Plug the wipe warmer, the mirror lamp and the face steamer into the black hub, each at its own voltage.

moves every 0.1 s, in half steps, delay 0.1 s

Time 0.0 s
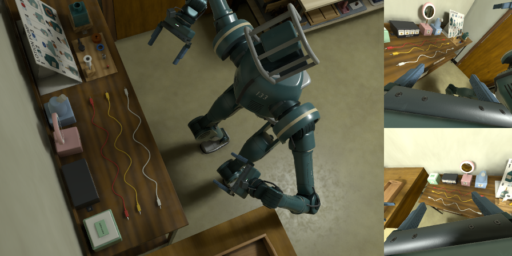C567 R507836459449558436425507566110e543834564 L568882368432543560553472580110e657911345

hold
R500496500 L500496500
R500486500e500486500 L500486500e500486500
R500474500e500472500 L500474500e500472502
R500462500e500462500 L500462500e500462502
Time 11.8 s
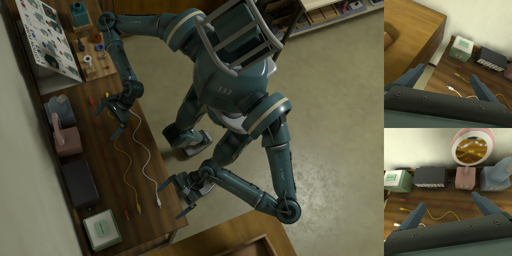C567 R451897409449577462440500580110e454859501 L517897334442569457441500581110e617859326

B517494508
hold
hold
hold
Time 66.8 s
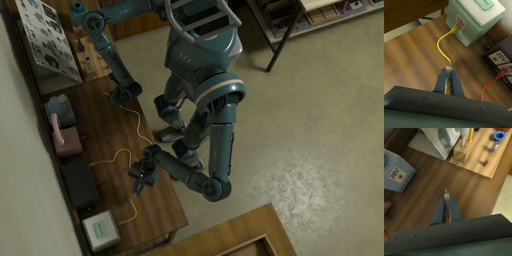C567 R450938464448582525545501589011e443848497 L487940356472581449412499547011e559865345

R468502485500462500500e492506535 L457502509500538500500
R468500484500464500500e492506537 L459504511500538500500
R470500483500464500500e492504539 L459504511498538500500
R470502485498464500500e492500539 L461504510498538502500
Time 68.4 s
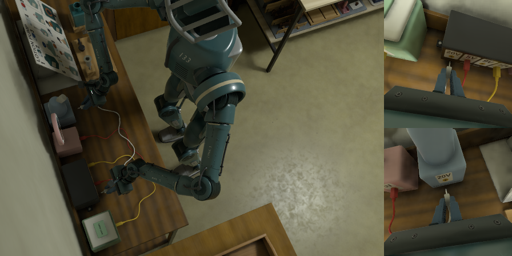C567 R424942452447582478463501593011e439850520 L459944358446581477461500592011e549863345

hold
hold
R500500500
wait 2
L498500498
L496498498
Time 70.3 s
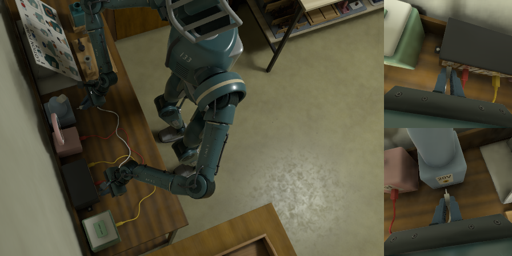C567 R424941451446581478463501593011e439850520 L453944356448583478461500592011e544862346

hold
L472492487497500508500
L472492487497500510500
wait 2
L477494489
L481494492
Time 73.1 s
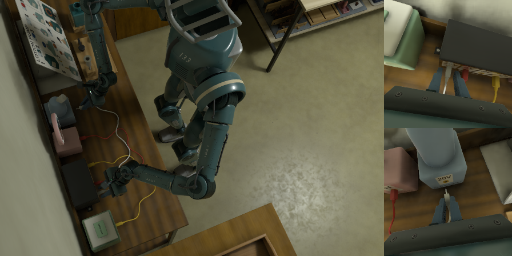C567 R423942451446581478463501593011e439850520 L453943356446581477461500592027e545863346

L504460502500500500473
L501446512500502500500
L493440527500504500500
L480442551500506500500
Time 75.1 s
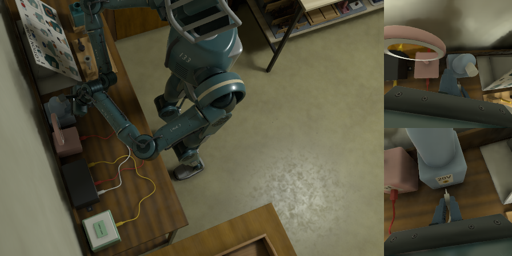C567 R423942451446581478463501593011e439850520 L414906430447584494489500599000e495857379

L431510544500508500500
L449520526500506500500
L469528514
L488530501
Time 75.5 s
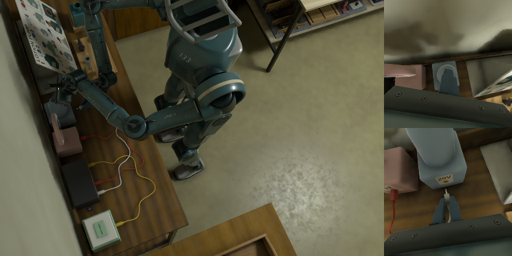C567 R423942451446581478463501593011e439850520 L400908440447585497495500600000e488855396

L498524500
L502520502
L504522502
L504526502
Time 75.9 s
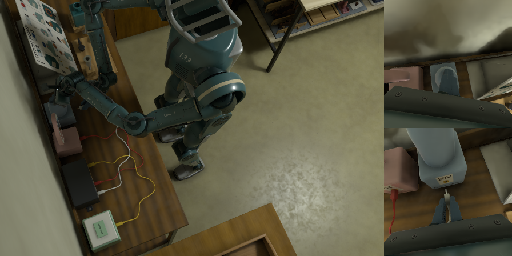C567 R423941451446581478463501593011e439850520 L398911440446584498496500600000e488857398

L506530501
hold
hold
hold
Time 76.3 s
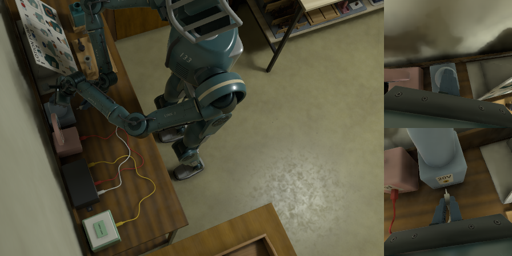C567 R423942451446581478463501593011e439850520 L398911440445583497496500600000e488857397

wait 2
R494500501
R490502499
R486502498500498498500
R482500498
R480500498
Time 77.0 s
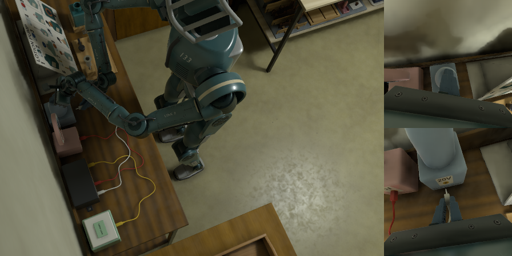C567 R422941451447582477462501593011e439849520 L398911441445583497496500600000e488857397

R481502496 L506530503
R483502496
R483500496 L509530505
R483500494 L511530505
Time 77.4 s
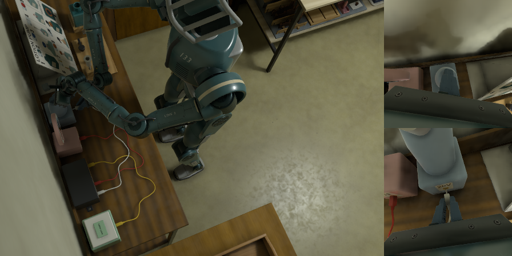C567 R418941451447582477462501593011e439849520 L398911441445583497496500600000e488857397

R475500491500500502500
R466498488498500504500 L513530507
R458498487
R458500487497500506500
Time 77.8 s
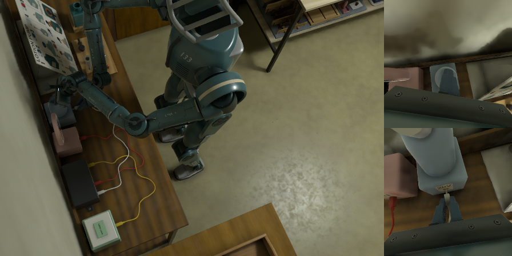C567 R417941450448582478462501593011e439849519 L399911441444583497495501600000e488857397

R462498488
R467498490497500508500
L511530505
R467498492497500508500
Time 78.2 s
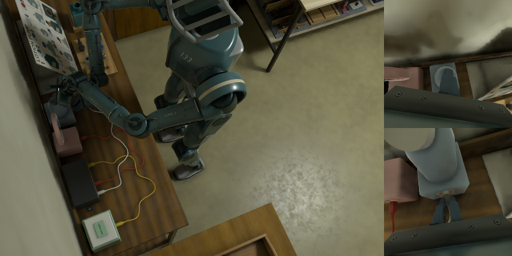C567 R415941449447582477462501592011e439849519 L399911441444583497495501600000e488857397

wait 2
R473498493 L508530503
R477498495497500506500 L504530502
R485500496498500504500 L502530500
R494502499500500502500 L498530500
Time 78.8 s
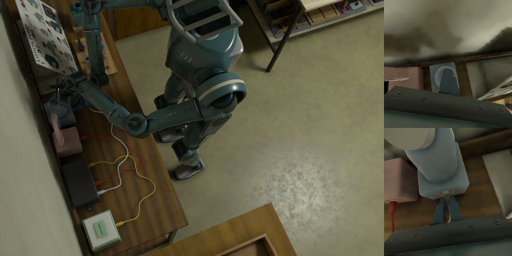C567 R415941449447582477462501592011e439849519 L399911441444583497496500600000e488857397

R498502500 L498530498
R502502502500500500500
R504502502
hold
hold
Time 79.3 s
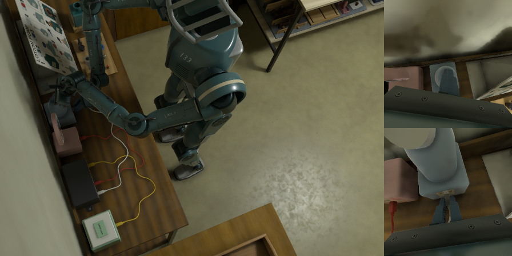C567 R415941449446581477462501592011e439849519 L399911441446584498496500600000e488857398

L498528498
L498524498
L500514498
L504498498
L514478496
R502502502500500498516 L527458489500498500540
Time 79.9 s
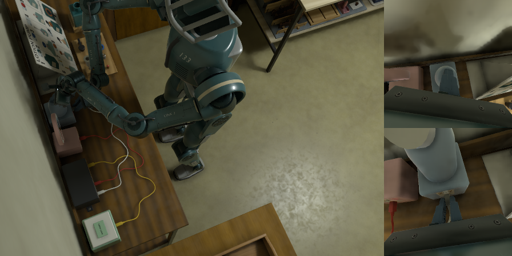C567 R415941449446581477462501592011e439849519 L399911441447585498496500600000e488857397

L547452474500496502540
R500500502 L566456460500494502540
R500490500 L574468443500494502540
R500476500 L574478427498494502540
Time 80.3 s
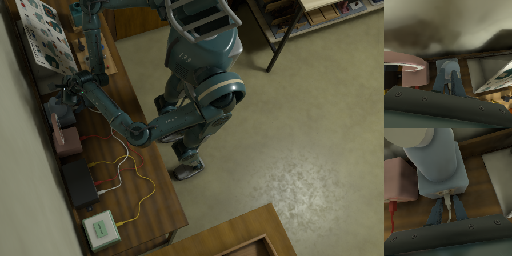C567 R415941449447582477462501592027e439849519 L408902436446584496493500600020e491855385

R504456504 L567490416498492500500
R511442511502500500533 L558496411500492500540e557492419
R521434526 L551502418500492500540
R529434539500500502540e497452545 L541502435500494500540
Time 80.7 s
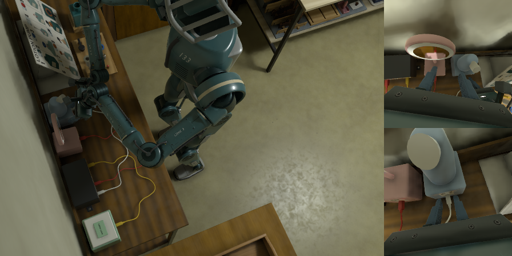C567 R417933450447582477462501592029e438843522 L422899419445583493488500599056e503854367

R532438549498500502540 L528502461500496500540
R530446549500500502540 L516500480500498500536
R525456543500500502540 L509502493
R520466532500500500540 L506502495
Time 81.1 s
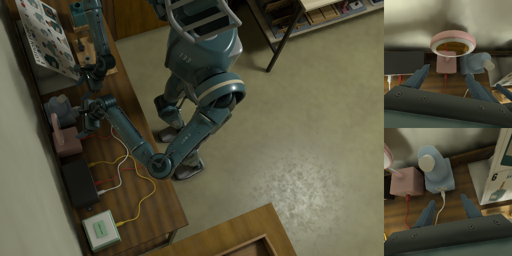C567 R424918461446581477462501592069e438833536 L429899410445583492485500599097e511853359

R515478522500500500536
R510486513
R503494506
hold
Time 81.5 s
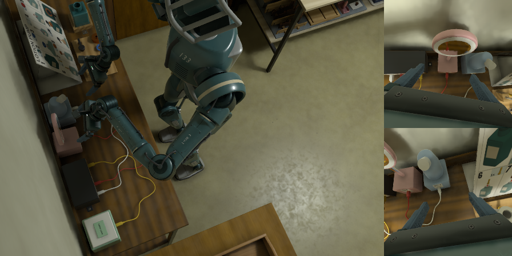C567 R427914465446581477462501592101e439831539 L430899409445583492485500599110e511853359

hold
hold
hold
hold
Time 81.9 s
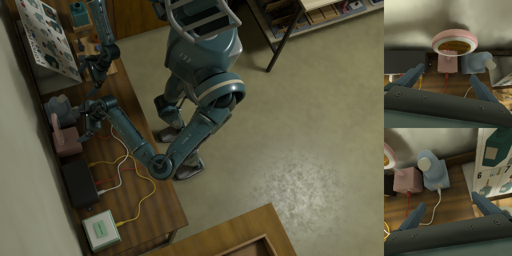C567 R427913465446581477462501592110e439831539 L430899409445583492485500599110e511853359

hold
hold
hold
hold
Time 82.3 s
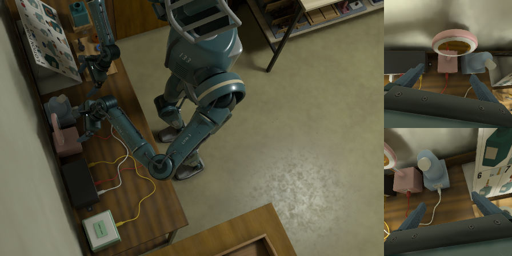C567 R427913465446581477462501592110e439831539 L430899409445583492485500599110e511853359

done
